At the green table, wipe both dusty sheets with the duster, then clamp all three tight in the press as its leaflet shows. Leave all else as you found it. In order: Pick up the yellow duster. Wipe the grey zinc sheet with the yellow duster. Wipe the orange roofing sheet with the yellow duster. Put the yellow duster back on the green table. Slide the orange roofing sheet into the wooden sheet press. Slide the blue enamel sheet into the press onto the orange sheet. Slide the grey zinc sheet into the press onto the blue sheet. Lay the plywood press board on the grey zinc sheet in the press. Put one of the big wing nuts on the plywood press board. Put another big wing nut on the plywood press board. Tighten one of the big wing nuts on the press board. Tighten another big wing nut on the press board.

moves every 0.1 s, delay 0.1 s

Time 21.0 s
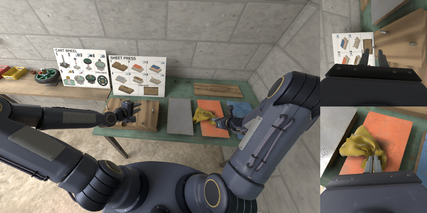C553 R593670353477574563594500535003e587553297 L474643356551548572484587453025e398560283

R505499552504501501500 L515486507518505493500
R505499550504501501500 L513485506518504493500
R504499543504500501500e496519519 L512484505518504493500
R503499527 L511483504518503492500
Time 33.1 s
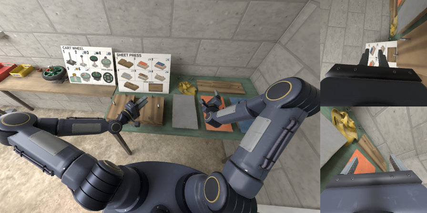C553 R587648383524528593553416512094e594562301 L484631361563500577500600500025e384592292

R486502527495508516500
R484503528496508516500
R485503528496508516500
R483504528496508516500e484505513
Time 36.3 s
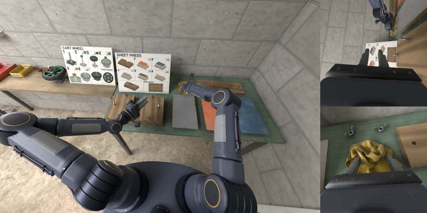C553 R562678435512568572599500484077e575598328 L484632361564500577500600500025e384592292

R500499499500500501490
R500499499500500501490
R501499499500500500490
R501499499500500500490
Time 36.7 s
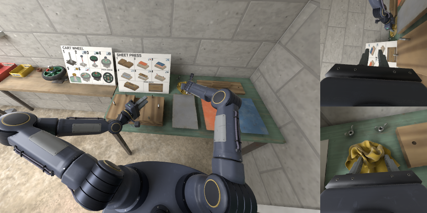C553 R562678435512568572599500484057e575598328 L484632361564500577500600500025e384592292

R500499499500500500490
R500499499500500500490
R500499499500500500490
R500499499500500501490
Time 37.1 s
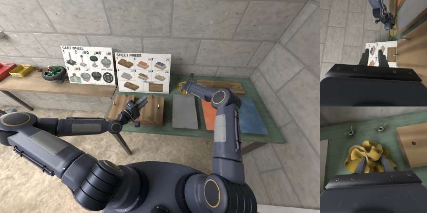C553 R562678435512568572599500484037e575598328 L484632361564500577500600500025e384592292

R500499499500500501490
R501498499500500500490
R501499499500500500490
R500499499500500500490
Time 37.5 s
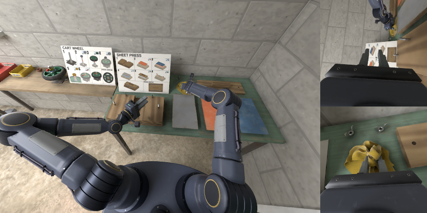C553 R562677435512568572599500484018e575598327 L484632361564500577500600500025e384592292

R500499498500500500491
R500499498500500500493
R501499499501500500495
R501497499
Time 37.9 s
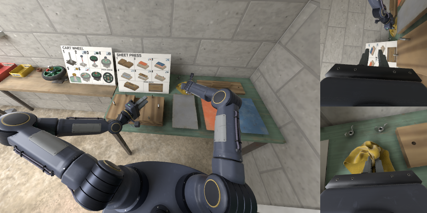C553 R561677435512568572599500483007e575598327 L484632361564500577500600500025e384592292

R500480499500500500500
R500462499
R500449499
R499450495500499500500
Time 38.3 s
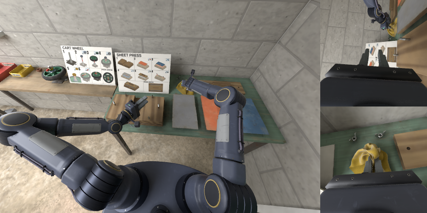C553 R562667435512568572599500483007e576593326 L484632361564500577500600500025e384592292

R493466480500493500500
R487486462499487500500
R488499450499483500500
R492503447499482500500
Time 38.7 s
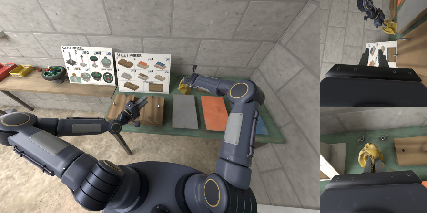C553 R558656425503568573600500496007e582580319 L484632361564500577500600500025e384592292

R498505447499482500500
R500506450499482500500
R503506452499481501500
R506506457499481501500
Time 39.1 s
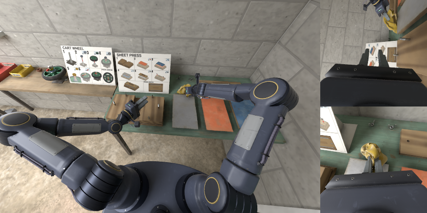C553 R557657404485569571598499521007e591568309 L484632361564500577500600500025e384592292

R509507463499481500500
R510509469499481500500e496487491
R511511478500481500500e495495498
R512513484499483500500e497502504
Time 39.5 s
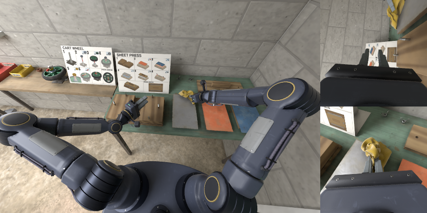C553 R561660390467569564588499547007e595563301 L484631361564500577500600500025e384592292

R507508492499489500500e497503505
Re499502503
hold
hold
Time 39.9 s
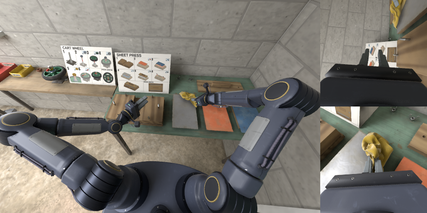C553 R563663388459570558582500558007e595563302 L484631361564500577500600500025e384592292

R499511490
R499522480
R498520467499500500500
R497511458498499499500
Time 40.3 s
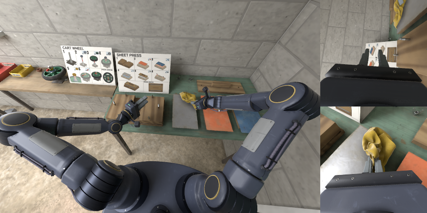C553 R563669383459570558582500557007e600566301 L484632361564500577500600500025e384592292

R496504452497499498500
R496503451496500497500
R496503450496500497500
R497502452496500498500
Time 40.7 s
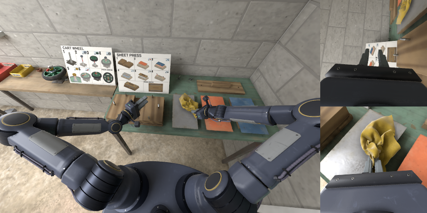C553 R561670364461574555582499558007e614570289 L484631361564500577500600500025e384592292

R497502454496500498500
R496502459497500498500
R497502475498500499500
R499502490
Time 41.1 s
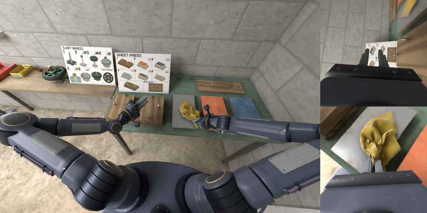C553 R560670347463577553581499558007e626575276 L484631361564500577500600500025e384592292

hold
hold
R506496498
R511490498499500500500
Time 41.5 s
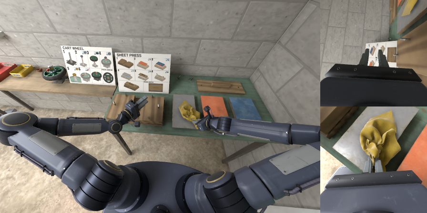C553 R560670346463577552581500558007e626575274 L484632361564500577500600500025e384592292

R513486499499500500500
R514484500
R524483500500503500500
R537483500501506500500
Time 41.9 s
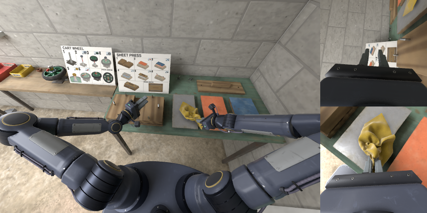C553 R566665345463577552582500558006e613558275 L484631361563500577500600500025e384592292

R548489498500508500500
R554495498500509500500
R554499499500510500500
R553500498500510500500
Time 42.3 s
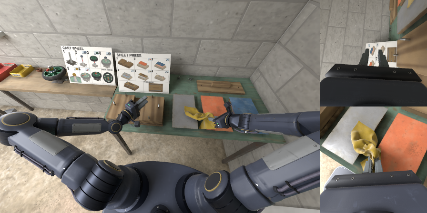C553 R586661345469577556588500548007e604549272 L484631361564500577500600500025e384592292

R552503498500509500500
R550508498501508500500
R546518502501506500500
R538526508
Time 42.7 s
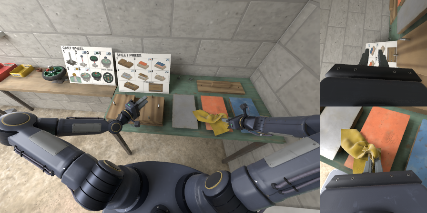C553 R607663345476577560593500537007e607551271 L484631361564500577500600500025e384592292

R526524522502501500500
R514512538503501501500
R506502549504501501500
R504500552504501501500
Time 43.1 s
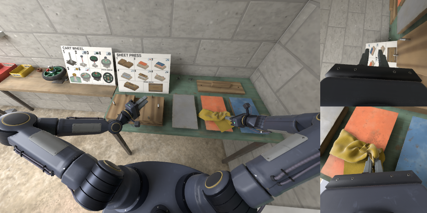C553 R617671357476574562594501535007e614561279 L484631361563500577500600500025e384592292

R504500553504500501500
R504500552504500501500
R502500551504501501500
R499500552504501501500
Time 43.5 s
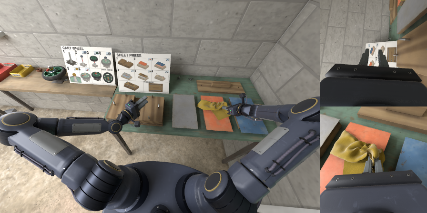C553 R619671378475570566594500535007e613569290 L484632361563500577500600500025e384592292

R493500529502500500500
R487500492499500499500
R486500463497501499500
R489500450497501499500
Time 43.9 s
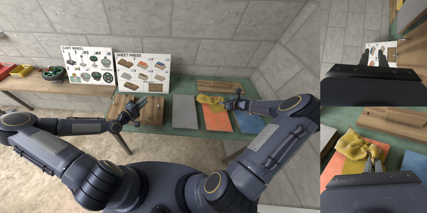C553 R616671385475570567594500535007e611573296 L484632361564500577500600500025e384592292

R493500446496500499500
R495501445496500498500
R495501447496500498500e505483469
R494501451496500499500e503486472
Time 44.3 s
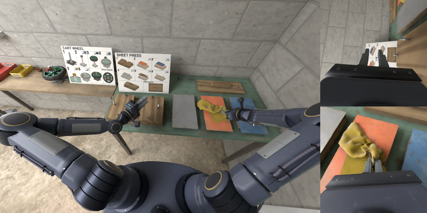C553 R613671363477573564594499534007e614564284 L484631361564500577500600500025e384592292

R496501464
R497501482498499500500
hold
R499501499
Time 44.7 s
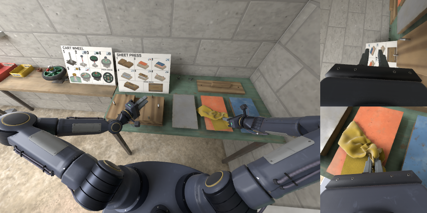C553 R612670352477575562594500535007e615560275 L484631361564500577500600500025e384591292

hold
R499492499
R499479499
R499468499
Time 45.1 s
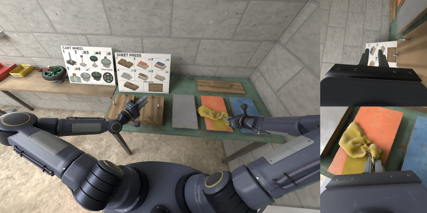C553 R612669352477575562594500535007e614559275 L484631361564500577500600500025e384591292

R499462499
R494460506500498500500
R486459517501495501500
R479463528501493501500
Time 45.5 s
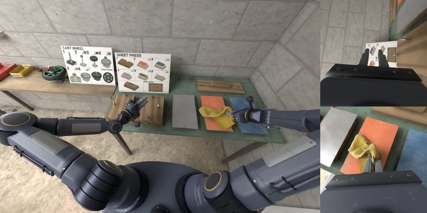C553 R610653353476575561593500537007e605550272 L484631361563500577500600500025e384591292

R474469535502493501500
R471477539502494501500
R470481542502495500500
R469483543501496500500
